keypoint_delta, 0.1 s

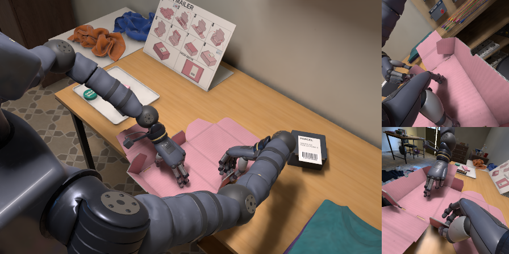R 160 918 648, -27 92 -29, -74 0 68, 13, tips 15 32 125, 21 70 125, 4 51 126, -13 51 121, -28 57 109. L -33 957 676, 3 100 0, -75 3 66, 96, tips 15 11 122, 24 -106 124, 6 -105 125, -10 -40 66, -21 -39 59. Base. Camera 1752, 3 73 68, 100 -4 0

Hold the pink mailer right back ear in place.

R503503502496499502502499496t500500500i500495500m500500500r500500500l500497500 L502519499491496502491503502t501496501i500500500m497495502r500500501l500500499 B500500500
